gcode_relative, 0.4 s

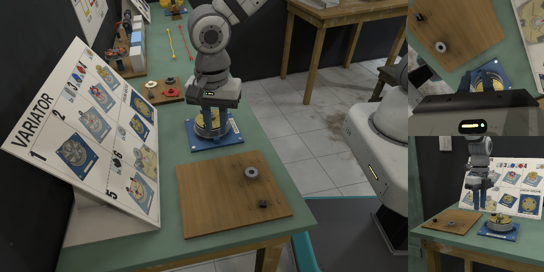R 554 78 80, -1 0 -100, 97 -25 0, 24. Camera 531 534 451, 9 -75 -66, -100 -4 -9

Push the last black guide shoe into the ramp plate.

G91 G1 X-42.7 Y77.5 Z-11.8 A-0.1 B-0.1 C4.3 S24.0
